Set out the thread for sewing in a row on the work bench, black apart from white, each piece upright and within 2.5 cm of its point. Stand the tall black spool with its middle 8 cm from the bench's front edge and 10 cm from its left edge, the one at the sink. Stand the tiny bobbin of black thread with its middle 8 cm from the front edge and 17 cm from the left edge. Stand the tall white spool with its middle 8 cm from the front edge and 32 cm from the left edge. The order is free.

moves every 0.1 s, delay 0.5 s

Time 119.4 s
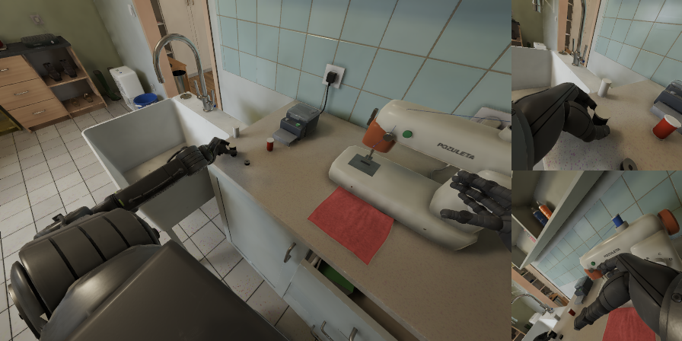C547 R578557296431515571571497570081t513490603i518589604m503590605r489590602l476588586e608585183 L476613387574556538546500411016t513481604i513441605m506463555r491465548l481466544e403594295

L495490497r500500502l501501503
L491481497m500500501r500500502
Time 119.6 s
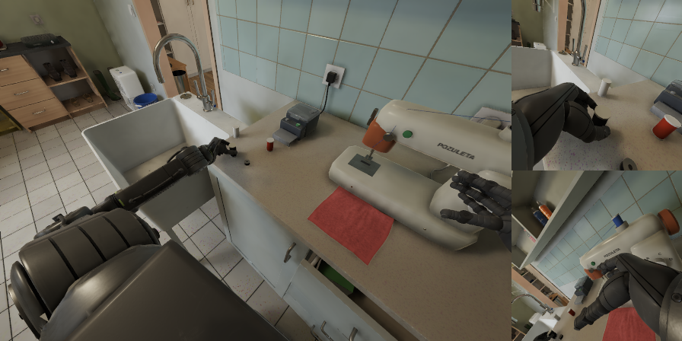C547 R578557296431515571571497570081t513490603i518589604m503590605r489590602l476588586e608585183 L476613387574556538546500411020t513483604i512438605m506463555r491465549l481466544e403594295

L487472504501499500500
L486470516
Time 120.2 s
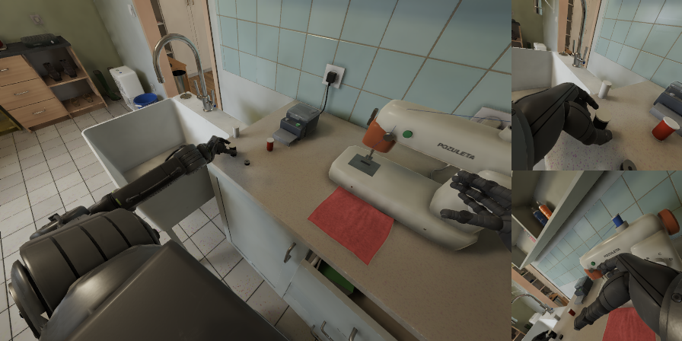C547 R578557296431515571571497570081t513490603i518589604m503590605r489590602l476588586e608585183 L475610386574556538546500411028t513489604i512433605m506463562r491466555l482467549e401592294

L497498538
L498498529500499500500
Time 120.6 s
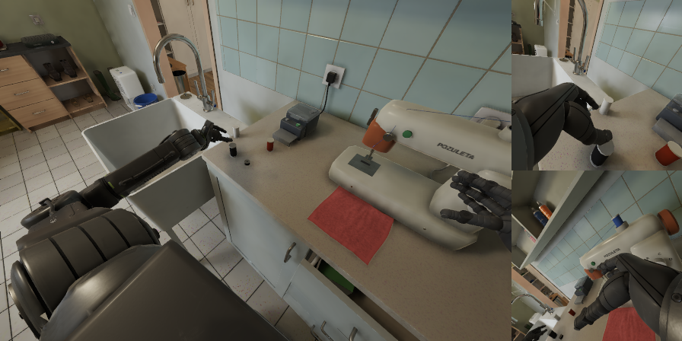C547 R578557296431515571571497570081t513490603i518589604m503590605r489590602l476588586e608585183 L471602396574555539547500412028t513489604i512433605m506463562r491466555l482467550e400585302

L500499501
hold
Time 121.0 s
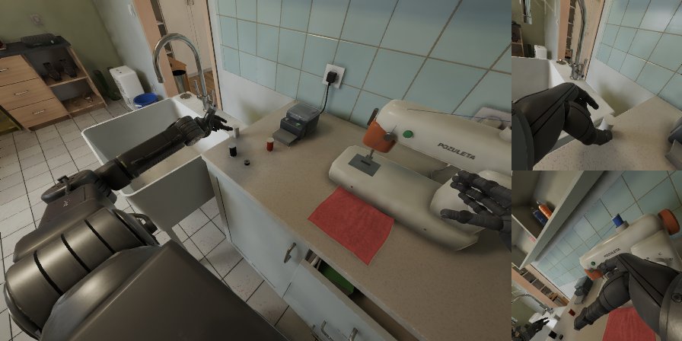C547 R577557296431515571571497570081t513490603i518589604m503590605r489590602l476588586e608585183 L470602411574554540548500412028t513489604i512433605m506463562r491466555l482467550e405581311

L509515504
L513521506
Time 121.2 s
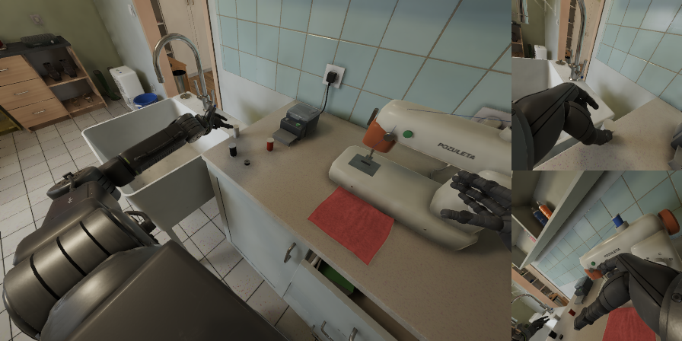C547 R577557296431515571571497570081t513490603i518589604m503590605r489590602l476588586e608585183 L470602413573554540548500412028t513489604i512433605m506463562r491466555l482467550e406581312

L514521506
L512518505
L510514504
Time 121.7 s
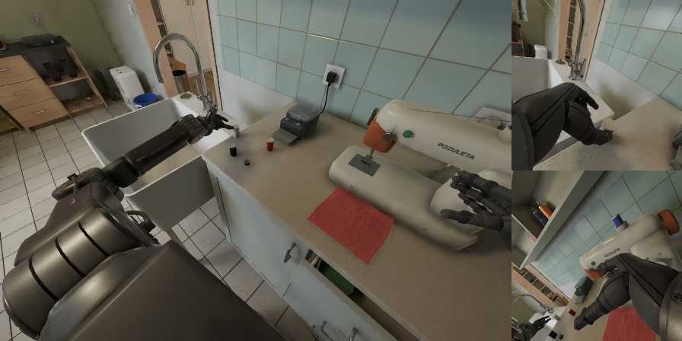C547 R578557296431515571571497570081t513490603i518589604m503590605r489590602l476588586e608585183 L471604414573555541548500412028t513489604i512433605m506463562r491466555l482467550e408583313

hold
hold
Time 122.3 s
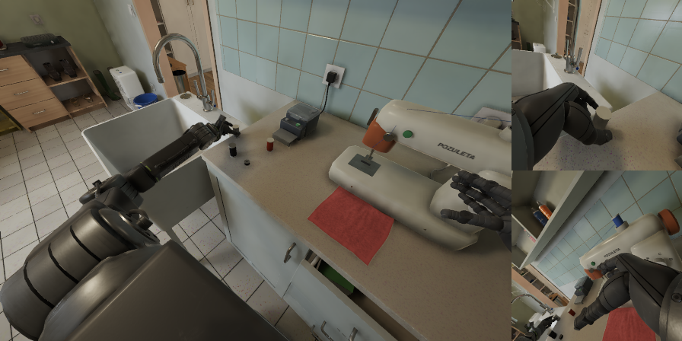C547 R577557296431515571571497570081t513490603i518589604m503590605r489590602l476588586e608585183 L476612416573555541548500412028t513489604i512433605m506463562r491466555l482467550e415590314

Lt500496500i500506500
Li501505498
Lt501493498i501510497m500500498r500500498l500500499
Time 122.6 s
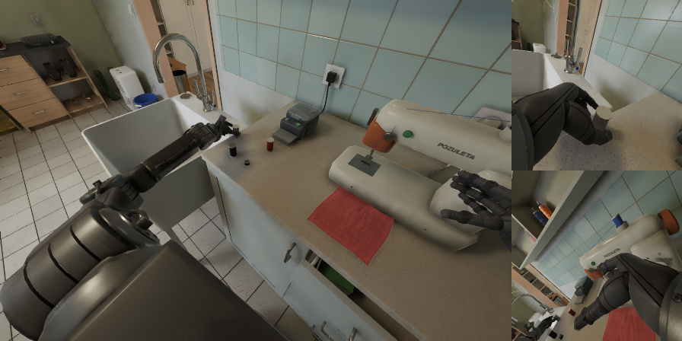C547 R577557296431515571571497570081t513490603i518589604m503590605r489590602l476588586e608585183 L476612416573554541548500412027t513488604i512433605m506463562r491466555l482467550e415590314

L500498499t501486496i502513496m500500497l501500498
L502490496r500500497
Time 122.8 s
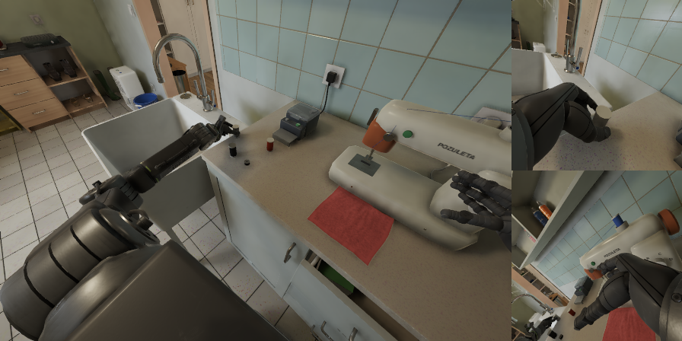C547 R577557296431515571571497570081t513490603i518589604m503590605r489590602l476588586e608585183 L476612416574554541548500412020t513483605i512439606m506463562r491466555l482467550e414590314

L504480491500502500500t501485496i502514496m500500497l501500498
L510471481500505500500r500500498l500500498
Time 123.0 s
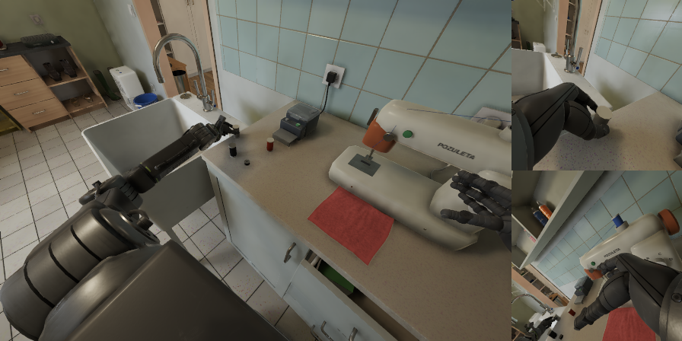C547 R577557296431515571571497570081t513490603i518589604m503590605r489590602l476588586e608585183 L476612416574554541548500412014t512480605i513443606m506463562r491466555l482467550e414590314

L516467470500508500500m500500497r500500498l500500498e482480498
L525473458500510500500e481483494
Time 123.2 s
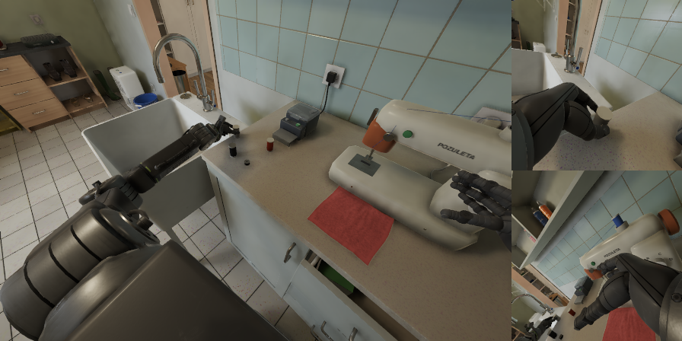C547 R577557296431515571571497570081t513490603i518589604m503590605r489590602l476588586e608585183 L476612416574554541548500412014t513480605i513444605m506463562r491466555l482467550e414590314

L530481449500511500500m500500497r500500498l500499498e483490490
L534491443500512500500e487498488
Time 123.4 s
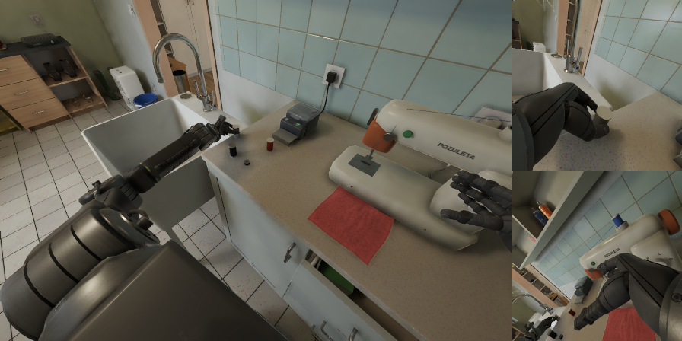C547 R577557296431515571571497570081t513490603i518589604m503590605r489590602l476588586e608585183 L476611416574554541548500412013t513479604i513444605m506463560r491466553l482467548e414590314

L535495441500512500500m500500498r500499498l500499498e491503487
L535498441500513500500e494505488
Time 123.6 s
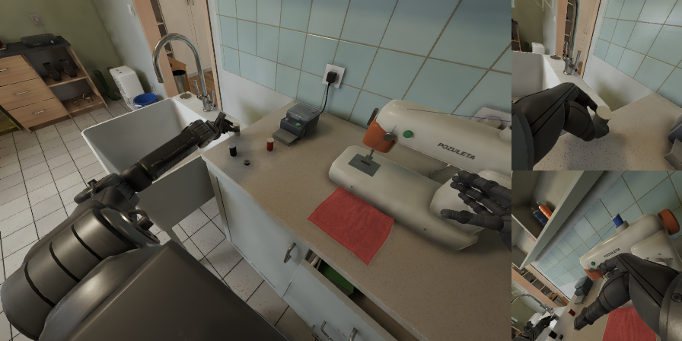C547 R577557296431515571571497570081t513490603i518589604m503590605r489590602l476588586e608585183 L478607413574554539547500412013t512479604i513444605m506463558r491466552l482467547e412588314

L535499441500513499500e497507490
L535500441500513499500m500499499r500499499l500499499e499509491
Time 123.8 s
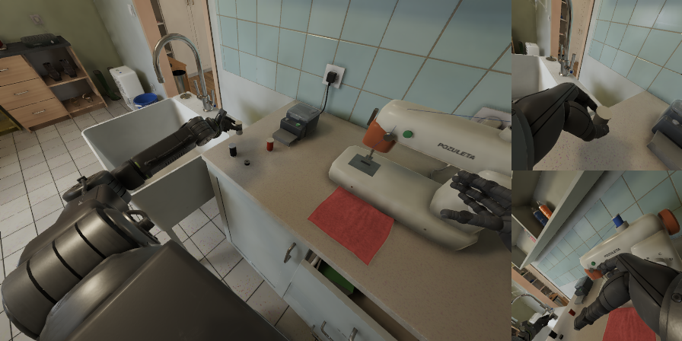C547 R577557296431515571571497570081t513490603i518589604m503590605r489590602l476588586e608585183 L481602407576554535542500409013t512479604i513444605m506463556r492467551l482467546e409584313

L535500441500512499500e502511493
L535502441500512500500
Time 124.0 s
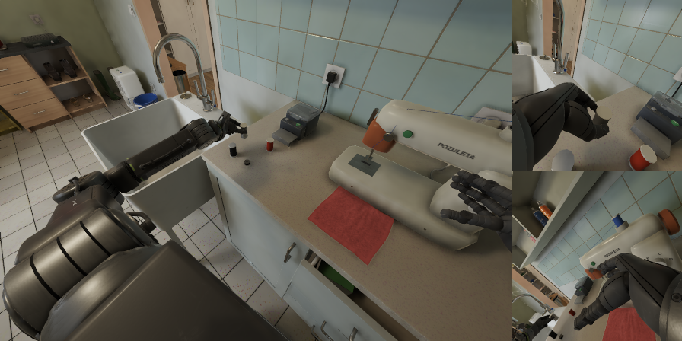C547 R577557296431515571571497570081t513490603i518589604m503590605r489590602l476588586e608585183 L487600398578554530536500407013t512479604i513444605m506463555r492467550l482466545e406584311

L534504443500512500500
L530510450500512500500t502486496r500499499
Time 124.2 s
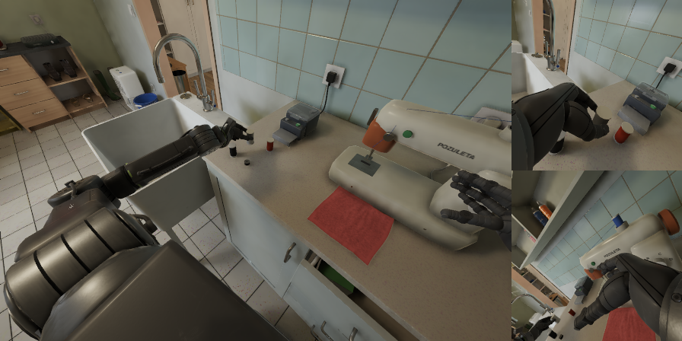C547 R577557296431515571571497570081t513490603i518589604m503590605r489590602l476588586e608585183 L493599388580554525530500404013t512479604i513444605m506463554r492466549l482465544e405585309

L525516459500510499500
L517521470500508499500
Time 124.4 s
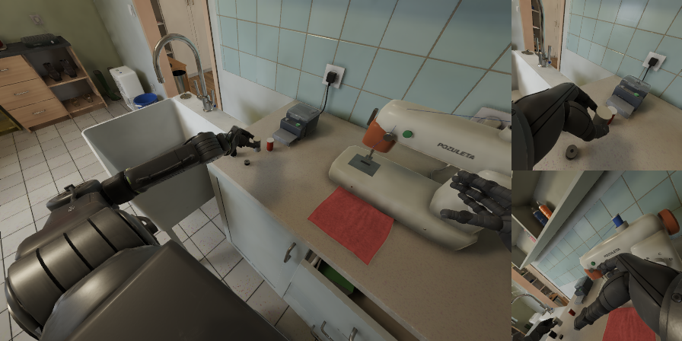C547 R577557296431515571571497570081t513490603i518589604m503590605r489590602l476588586e608585183 L499599378582554519522500403013t512479604i513444605m506463553r492465548l482465543e405586307

L511521479
L506515488500503500500
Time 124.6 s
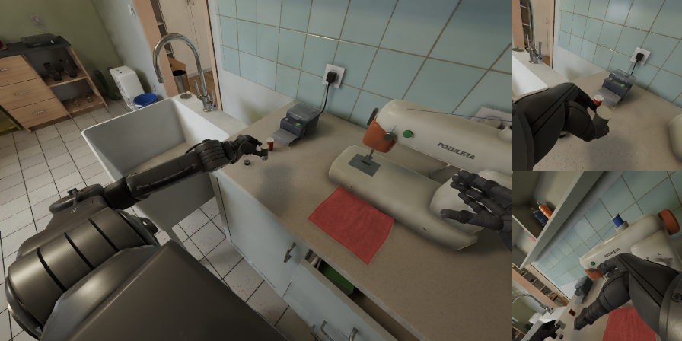C547 R577557296431515571571497570081t513490603i518589604m503590605r489590602l476588586e608585183 L505600368583554514516500401013t512479604i513444605m506462553r492465548l481465543e406589306

hold
hold
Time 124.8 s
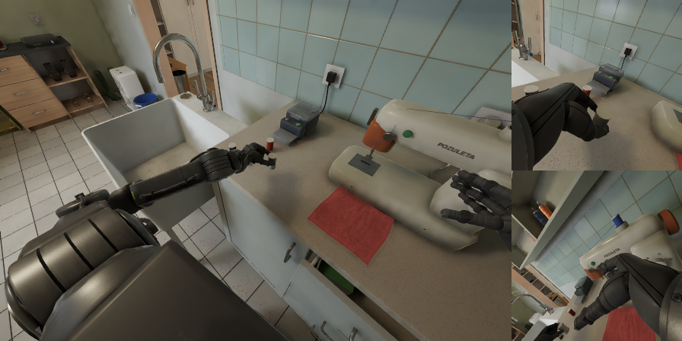C547 R577557296431515571571497570081t513490603i518589604m503590605r489590602l476588586e608585183 L511601358584554508509500400013t513479604i513444605m506462553r492465547l481465543e407592305

hold
hold
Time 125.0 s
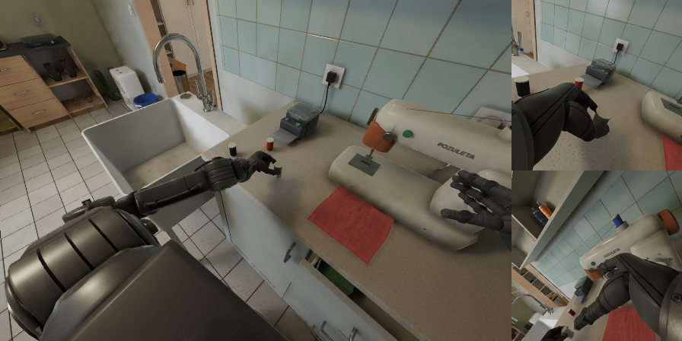C547 R577557296431515571571497570081t513490603i518589604m503590605r489590602l476588586e608585183 L515604352584554504504500400013t513479604i513444605m506462553r492464547l481465543e409596302

L498506500499500501500e499497501
L498512500e499499500
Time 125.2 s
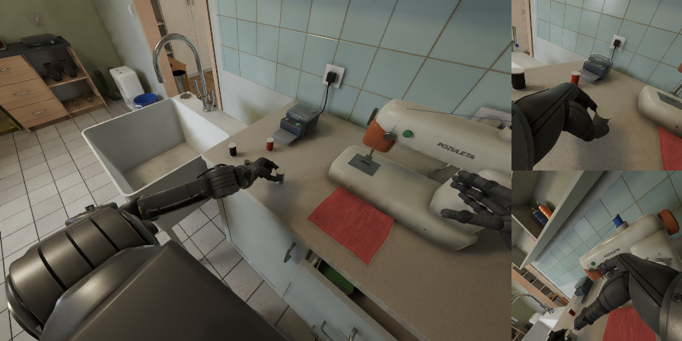C547 R577557296431515571571497570081t513490603i518589604m503590605r489590602l476588586e608585183 L516608350584554502502500400013t513479604i513444605m506462553r492464547l481465543e409598300

L498512500e499500499
Le500501499
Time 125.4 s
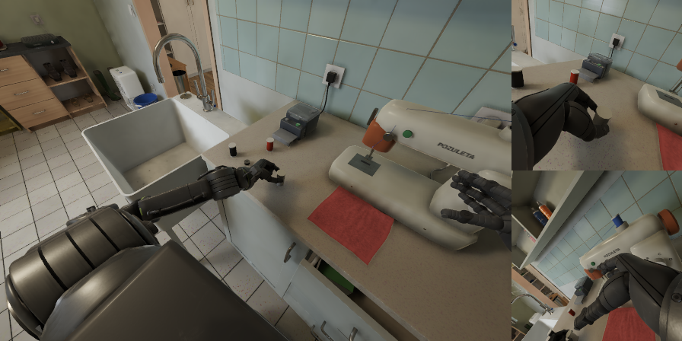C547 R578557296431515571571497570081t513490603i518589604m503590605r489590602l476588586e608585183 L516608350584554502502500400013t513479604i513444605m506462553r492464547l481465543e410598300

hold
hold
hold
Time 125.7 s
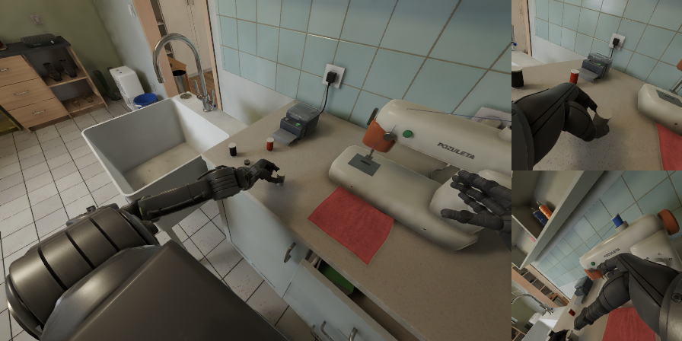C547 R577557296431515571571497570081t513490603i518589604m503590605r489590602l476588586e608585183 L516609350584554502502500400013t513479604i513444605m506462553r492464547l481465543e410598300

Lt500493498i501508498
L500501499t499500500i500501500
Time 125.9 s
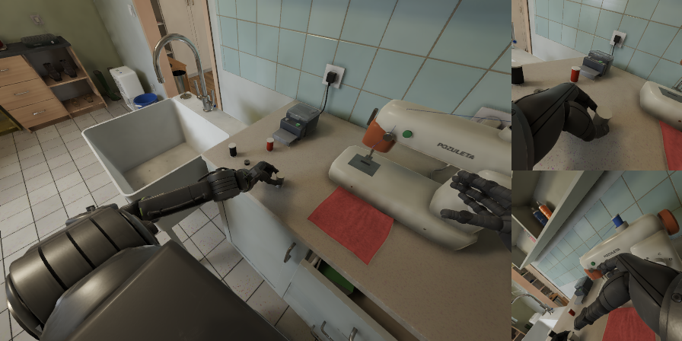C547 R577557296431515571571497570081t513490603i518589604m503590605r489590602l476588586e608585183 L516611350584555501502499400013t513479604i512444605m506462553r492464547l481465543e409598300

Lt500501500i500499500
Lt500501500i500498500
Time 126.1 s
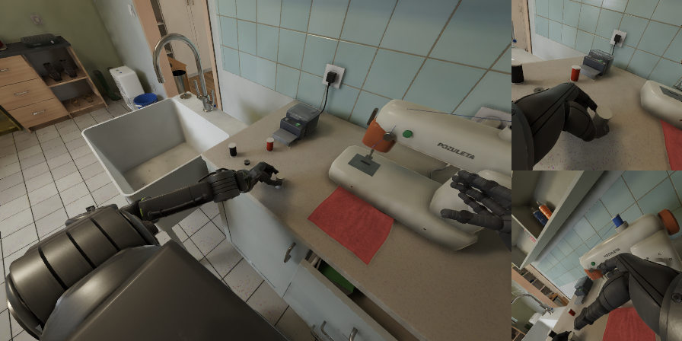C547 R577557296431515571571497570081t513490603i518589604m503590605r489590602l476588586e608585183 L516612350584555501502500400013t513479604i513444605m506462553r492464547l481465543e409598300

Lt500501500i500498500
L499499500t500502500i500497500
L499499500t500508500i500492500m500501503r500500502l501502502
Lt500507500i500492500m500500505r500501503l500501502
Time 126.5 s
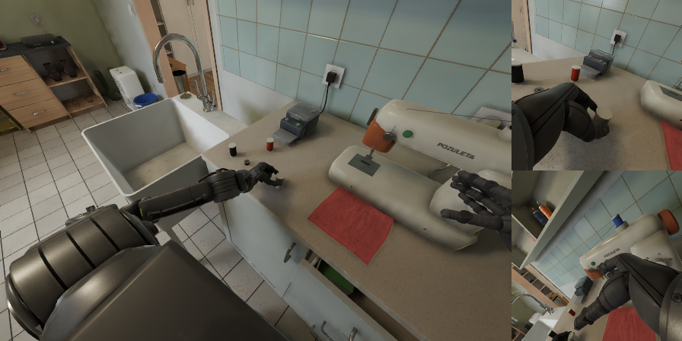C547 R577557296431515571571497570081t513490603i518589604m503590605r489590602l476588586e608585183 L516612350584555501502499400014t512480604i512444605m506462553r492464547l481465543e409598300

Lm500500505r500502506l500501504
Lm500500505l500501502
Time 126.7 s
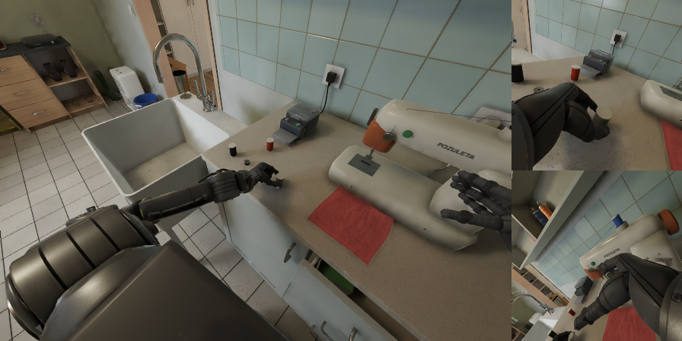C547 R577557296431515571571497570081t513490603i518589604m503590605r489590602l476588586e608585183 L516612350584555501502500400016t512481604i512442606m506462553r492464547l481465543e409598300

L499498499m499501504r500500503l501502503
L497491499m499501503r500500502l501501503
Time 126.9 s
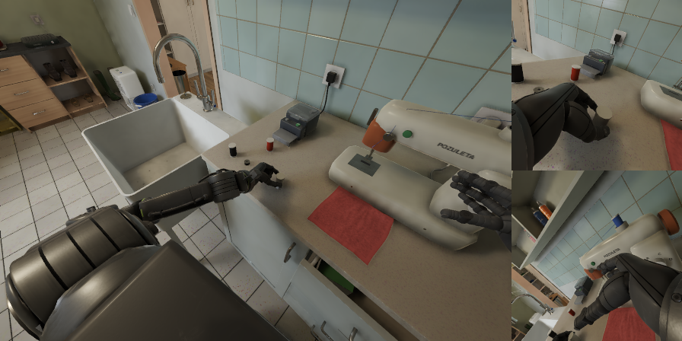C547 R577557296431515571571497570081t513490603i518589604m503590605r489590602l476588586e608585183 L516612350584555501502499400018t512481604i512441606m506462553r492464547l481465543e409598300

L494481499m500500502r500500502
L490470499
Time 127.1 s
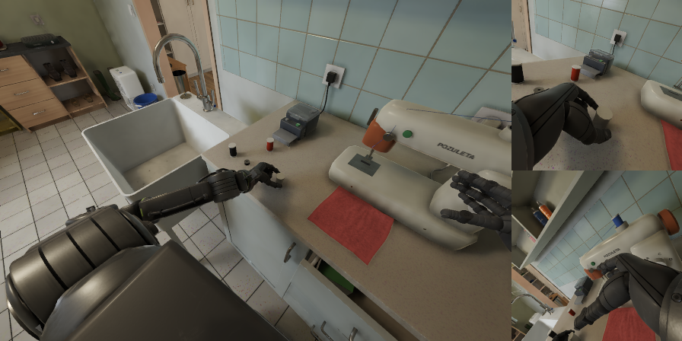C547 R577557296431515571571497570081t513490603i518589604m503590605r489590602l476588586e608585183 L516612350584555501502499400025t512487604i512435606m506463556r492464549l482466544e409598300

L487463499r500500501l500500501
L483462500
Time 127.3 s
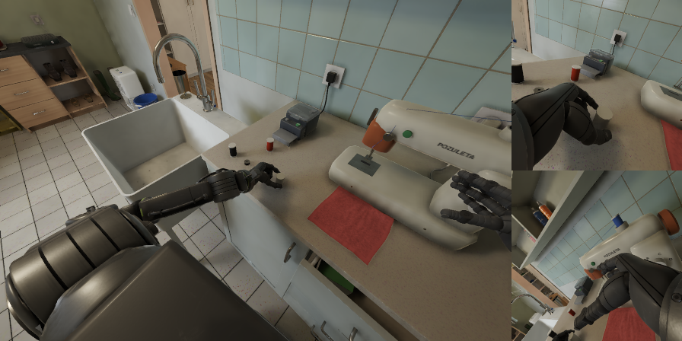C547 R577557296431515571571497570081t513490603i518589604m503590605r489590602l476588586e608585183 L516612350584555501502500400028t512488604i512433606m506463560r492466553l482467546e409598300

L481467499
L479477499
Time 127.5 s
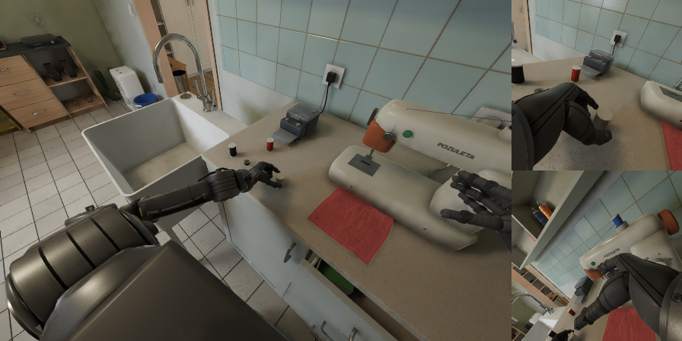C547 R577557296431515571571497570081t513490603i518589604m503590605r489590602l476588586e608585183 L516611350584555501502499400028t512488604i512433606m505464561r492466554l482468548e409597300

L480487498
L486494499e487484494
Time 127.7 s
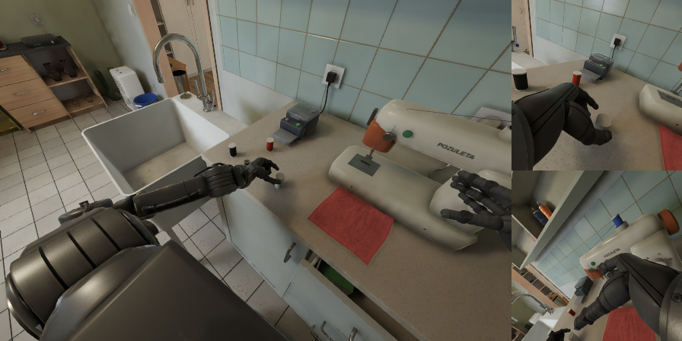C547 R577557296431515571571497570081t513490603i518589604m503590605r489590602l476588586e608585183 L514605350584555501502499400028t512488604i512433606m505463562r492466555l482467549e407595301

Le493491497
hold
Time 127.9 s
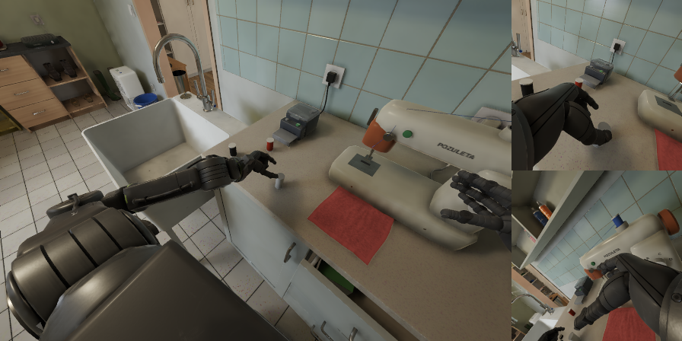C547 R577557296431515571571497570081t513490603i518589604m503590605r489590602l476588586e608585183 L512600350584555501502499400028t512488604i512433606m505463562r492466555l482467550e404590303

L499500499
hold
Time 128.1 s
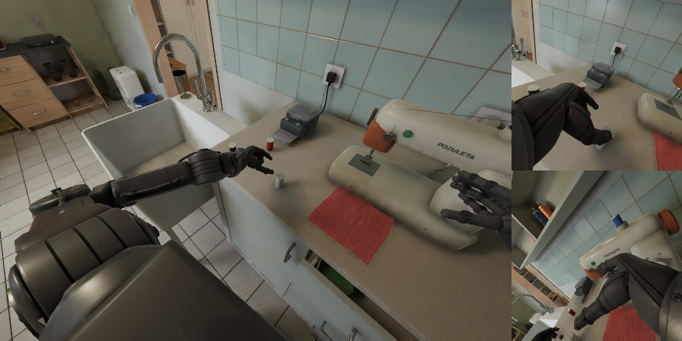C547 R577557296431515571571497570081t513490603i518589604m503590605r489590602l476588586e608585183 L507595350584555501502499400028t512488604i512433606m505463562r492466555l482468550e401584303

hold
hold
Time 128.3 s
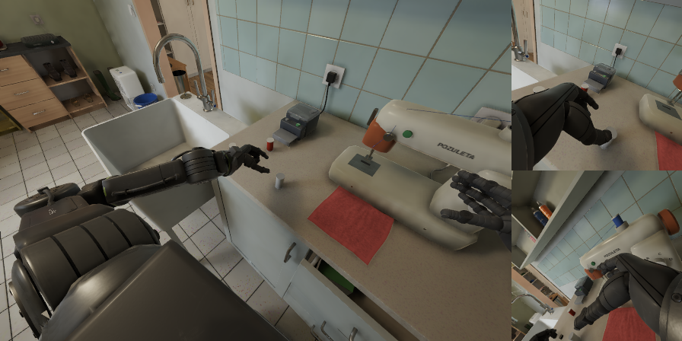C547 R578557296431515571571497570081t513490603i518589604m503590605r489590602l476588586e608585183 L505594350584555501502499400028t512488604i512433606m505463562r492466555l482468550e398581302

hold
hold
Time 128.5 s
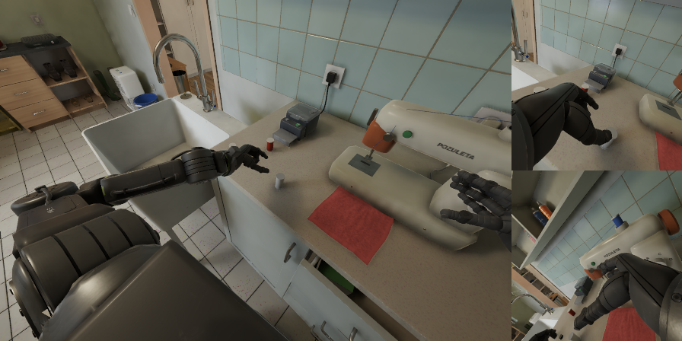C547 R578558296431515571571497570081t513490603i518589604m503590605r489590602l476588586e608585183 L505594350584555501502499400028t512488604i512433606m505463562r492466555l482468550e398580302

hold
hold
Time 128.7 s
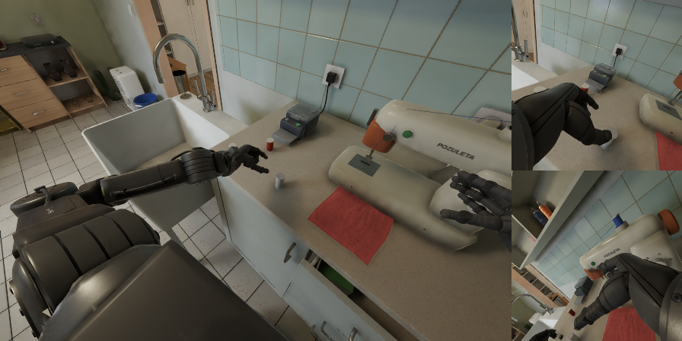C547 R578558296431515571571497570081t513490603i518589604m503590605r489590602l476588586e608585183 L505595350584555501502499400028t512488604i512433606m505463562r492466555l482468550e397580301

hold
hold
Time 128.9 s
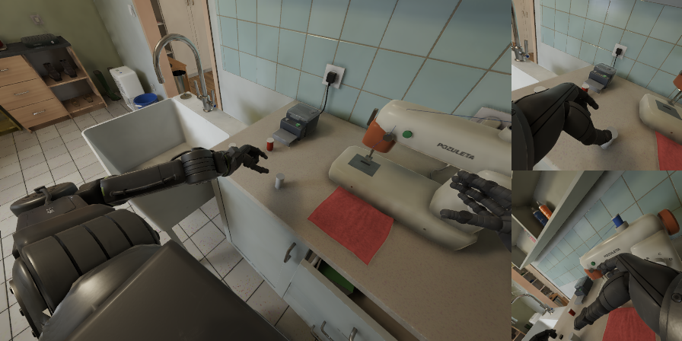C547 R578557296431515571571497570081t513490603i518589604m503590605r489590602l476588586e608585183 L505595350584555501502499400028t512488604i512433606m505463562r492466555l482468550e397580301

hold
hold
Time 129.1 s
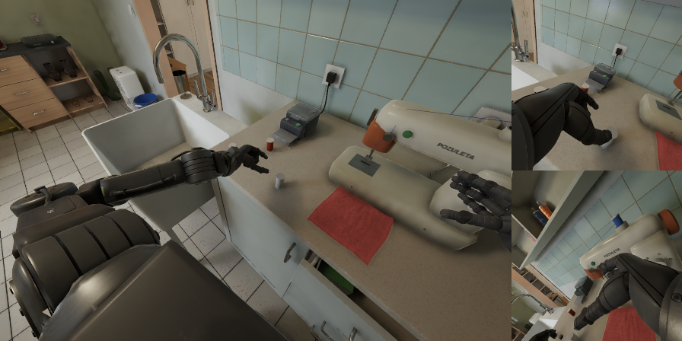C547 R578558296431515571571497570081t513490603i518589604m503590605r489590602l476588586e608585183 L505595350584555501502499400028t512488604i512433606m505463562r492466555l482468550e397580301

hold
hold
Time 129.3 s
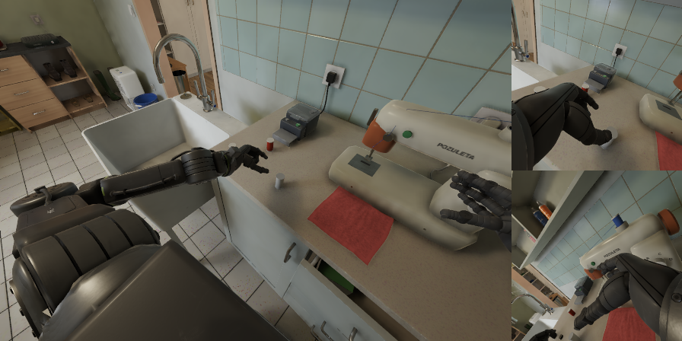C547 R578557296431515571571497570081t513490603i518589604m503590605r489590602l476588586e608585183 L505595350584555501502499400028t512488604i512433606m505463562r492466555l482468550e397580301

hold
hold
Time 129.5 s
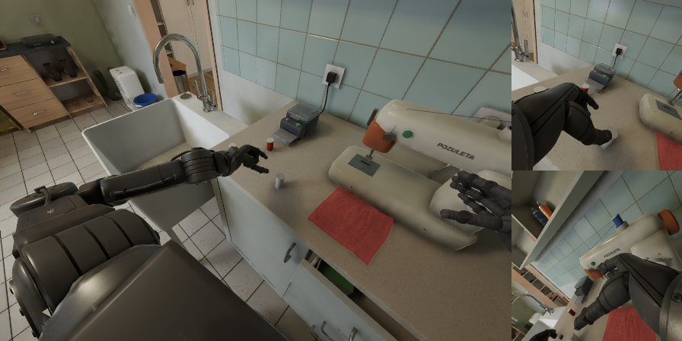C547 R578557296431515571571497570081t513490603i518589604m503590605r489590602l476588586e608585183 L505595350584555501502499400028t512488604i512433606m505463562r492466555l482468550e397580301

done
